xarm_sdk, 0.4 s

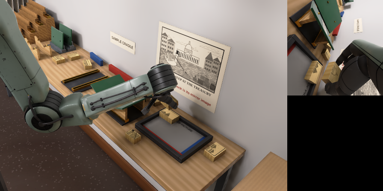R 432 -397 117, 49 -40 -78, 66 75 3, 33, tips 20 20 149, 19 90 150, 8 54 76, -13 52 68. Base. Camera -346 -540 646, 80 25 -55, 32 -95 5
arm.set_servo_cartesian([432.2, -396.6, 117.3, 178.0, 39.0, 137.3])
arm.set_gripper_position(241)
arm.move_thumb(19.5, 20.5, 148.7)
arm.move_index(19.4, 90.3, 150.3)
arm.move_middle(8.1, 54.2, 75.9)
arm.move_ring(-13.4, 52.2, 67.6)
base.move(0.0, 0.0, 0.0)

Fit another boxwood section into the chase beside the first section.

arm.set_servo_cartesian([420.8, -455.1, 90.1, 179.6, 29.0, 147.9])
arm.set_gripper_position(130)
arm.move_thumb(19.9, 30.9, 147.5)
arm.move_index(20.6, 79.5, 149.0)
arm.move_middle(8.1, 53.4, 76.5)
arm.move_ring(-13.4, 52.3, 67.6)
base.move(-0.1, 0.0, 0.0)
